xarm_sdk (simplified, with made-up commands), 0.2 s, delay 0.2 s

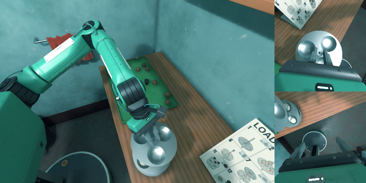R 451 -220 301, 0 0 -100, 0 -100 0, 110. L 590 -6 220, 29 -43 -86, -83 -56 0, 22. Base. Camera 517 -195 706, 8 66 -74, 99 -16 -4
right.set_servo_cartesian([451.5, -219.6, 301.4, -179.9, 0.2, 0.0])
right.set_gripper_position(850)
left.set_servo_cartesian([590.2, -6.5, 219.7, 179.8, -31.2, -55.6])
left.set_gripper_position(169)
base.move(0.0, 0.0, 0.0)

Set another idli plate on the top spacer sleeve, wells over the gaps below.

right.set_servo_cartesian([451.2, -218.4, 301.9, -180.0, 0.1, 0.0])
left.set_servo_cartesian([590.3, -4.9, 212.0, 179.8, -31.4, -55.7])
left.set_gripper_position(99)
base.move(0.0, -0.1, 0.0)
